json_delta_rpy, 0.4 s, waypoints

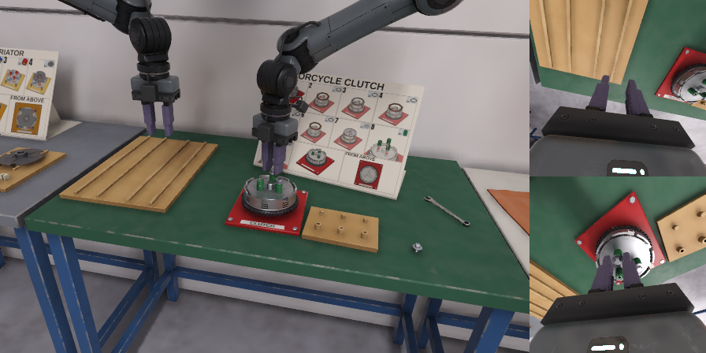R 202 -58 104, 0 0 -100, -41 -91 0, 21. L 181 212 177, 0 0 -100, 8 -100 0, 32. Base. Camera -579 -187 488, 87 17 -46, 20 -98 3

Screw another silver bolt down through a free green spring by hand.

{"right": {"position": {"x": 0.2, "y": 0.2, "z": 0.6}, "rotation": {"roll": -0.3, "pitch": 0.1, "yaw": 23.8}, "grip": 0.00}, "left": {"position": {"x": -0.1, "y": 0.0, "z": 0.3}}, "base": {"forward": -0.1, "left": 0.1, "turn_left": 0.0}}
